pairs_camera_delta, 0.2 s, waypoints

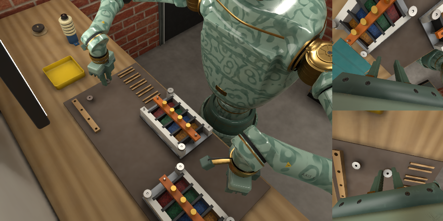R -247 -126 984, -1 57 82, 43 -74 52, 23. L 175 194 649, -1 57 82, 21 -80 56, 36. Base. Camera 1597, 1 -57 -82

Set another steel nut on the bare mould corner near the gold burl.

R: position x=+23 y=-6 z=-32 rotation rx=+0.0 ry=+0.1 rz=+0.0 grip=-6 | L: position x=+0 y=+0 z=+0 | base forward=+0 left=+0 turn_left=+0.0
